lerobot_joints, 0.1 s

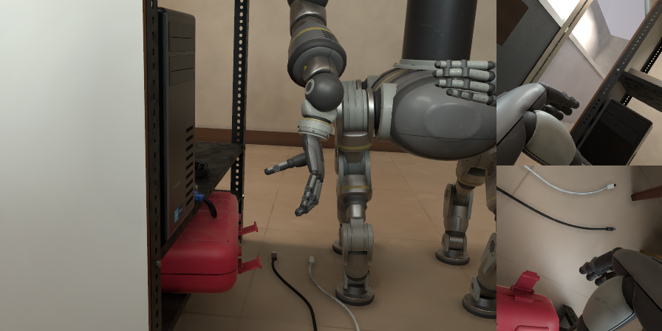R joints 19 23 -15 84 -6 -42 -51, 427 -334 353, 13 -74 -66, 34 66 -67, 81, tips 13 -10 103, 18 89 104, 3 90 105, -11 90 102, -24 88 86. L joints 46 18 -47 77 -33 44 117, 518 -88 583, -31 -95 -7, -90 32 -30, 81, tips 13 10 103, 18 -89 104, 3 -89 105, -11 -90 102, -24 -88 86. Torso joints 67. Camera 1351 -284 623, -96 -13 -23, -14 99 3
{"right_j1.pos": 19.4, "right_j2.pos": 23.1, "right_j3.pos": -14.9, "right_j4.pos": 84.4, "right_j5.pos": -5.5, "right_j6.pos": -42.3, "right_j7.pos": -51.0, "right_grip.pos": 100, "right_thumb_x.pos": 12.5, "right_thumb_y.pos": -10.4, "right_thumb_z.pos": 103.3, "right_index_x.pos": 17.7, "right_index_y.pos": 89.0, "right_index_z.pos": 104.3, "right_middle_x.pos": 3.3, "right_middle_y.pos": 89.6, "right_middle_z.pos": 105.3, "right_ring_x.pos": -10.5, "right_ring_y.pos": 89.9, "right_ring_z.pos": 102.2, "right_little_x.pos": -23.7, "right_little_y.pos": 87.9, "right_little_z.pos": 85.8, "left_j1.pos": 45.6, "left_j2.pos": 18.4, "left_j3.pos": -46.7, "left_j4.pos": 76.9, "left_j5.pos": -32.7, "left_j6.pos": 44.1, "left_j7.pos": 116.7, "left_grip.pos": 100, "left_thumb_x.pos": 12.6, "left_thumb_y.pos": 10.3, "left_thumb_z.pos": 103.3, "left_index_x.pos": 17.8, "left_index_y.pos": -89.0, "left_index_z.pos": 104.3, "left_middle_x.pos": 3.3, "left_middle_y.pos": -89.5, "left_middle_z.pos": 105.3, "left_ring_x.pos": -10.6, "left_ring_y.pos": -90.1, "left_ring_z.pos": 102.1, "left_little_x.pos": -23.7, "left_little_y.pos": -87.8, "left_little_z.pos": 85.8, "t1.pos": 66.6}

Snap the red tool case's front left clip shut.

{"right_j1.pos": 28.8, "right_j2.pos": 24.0, "right_j3.pos": -25.6, "right_j4.pos": 74.8, "right_j5.pos": -8.2, "right_j6.pos": -52.6, "right_j7.pos": -55.4, "right_grip.pos": 100, "right_thumb_x.pos": 12.5, "right_thumb_y.pos": -10.3, "right_thumb_z.pos": 103.3, "right_index_x.pos": 17.8, "right_index_y.pos": 89.0, "right_index_z.pos": 104.3, "right_middle_x.pos": 3.3, "right_middle_y.pos": 89.6, "right_middle_z.pos": 105.3, "right_ring_x.pos": -10.6, "right_ring_y.pos": 89.9, "right_ring_z.pos": 102.2, "right_little_x.pos": -23.7, "right_little_y.pos": 87.8, "right_little_z.pos": 85.8, "left_j1.pos": 45.6, "left_j2.pos": 18.4, "left_j3.pos": -46.7, "left_j4.pos": 76.9, "left_j5.pos": -32.7, "left_j6.pos": 44.0, "left_j7.pos": 116.7, "left_grip.pos": 100, "left_thumb_x.pos": 12.6, "left_thumb_y.pos": 10.3, "left_thumb_z.pos": 103.3, "left_index_x.pos": 17.8, "left_index_y.pos": -89.0, "left_index_z.pos": 104.3, "left_middle_x.pos": 3.3, "left_middle_y.pos": -89.5, "left_middle_z.pos": 105.3, "left_ring_x.pos": -10.6, "left_ring_y.pos": -90.1, "left_ring_z.pos": 102.1, "left_little_x.pos": -23.7, "left_little_y.pos": -87.8, "left_little_z.pos": 85.8, "t1.pos": 66.3}
